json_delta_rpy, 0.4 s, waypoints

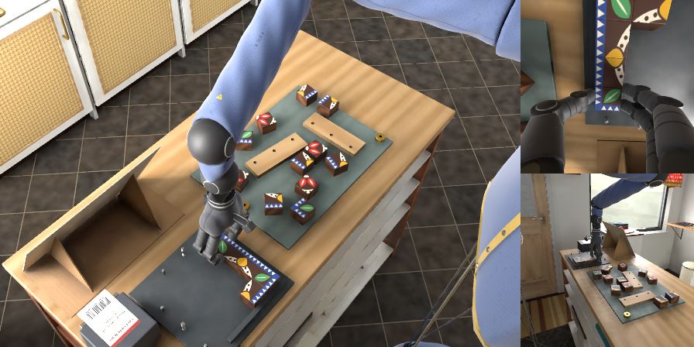R 677 -9 48, 1 1 -100, 37 93 1, 39, tips 0 -31 176, 15 31 178, -15 31 178. Base. Camera 396 609 1189, 18 -58 -79, -95 -31 1

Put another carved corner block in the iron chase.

{"arm": {"position": {"x": -1.1, "y": -0.5, "z": -1.1}, "rotation": {"roll": -0.1, "pitch": 0.1, "yaw": 0.0}, "grip": 0.29, "thumb": {"thumb_x": 0.0, "thumb_y": -3.2, "thumb_z": 0.0}, "index": {"index_x": 0.0, "index_y": 3.3, "index_z": 0.0}, "middle": {"middle_x": 0.0, "middle_y": 3.3, "middle_z": 0.1}}}
